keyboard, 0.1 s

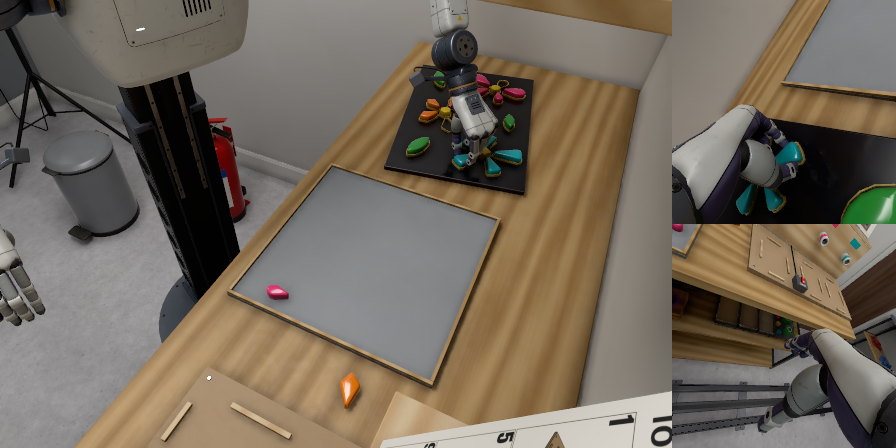R -509 639 476, 0 100 0, 60 0 -80, 96, tips 15 -12 123, 21 106 124, 4 106 125, -13 107 122, -28 104 102. L 267 691 848, 0 100 -2, -45 2 89, 11, tips 15 -27 124, 15 -63 126, 7 -45 63, -10 -43 56, -22 -42 51. Base. Camera 724, -1 73 69, 100 2 0

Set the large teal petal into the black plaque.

L> a1 x11 thumb 0 4 1 index -1 -4 1
